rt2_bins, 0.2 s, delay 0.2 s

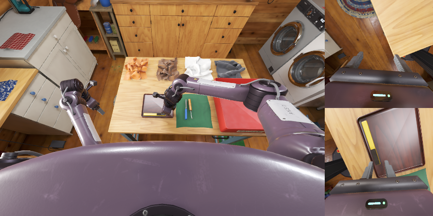R 441 -11 58, 6 21 -98, 97 -24 1, 33. L 429 394 114, -1 0 -100, -54 -84 1, 92. Base. Head 0 63. Camera 119 1 736, 45 0 -89, 0 -100 0

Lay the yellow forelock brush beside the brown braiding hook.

0 127 135 125 127 128 142 178 128 128 128 128 128 128 42 128 128 128 128 128
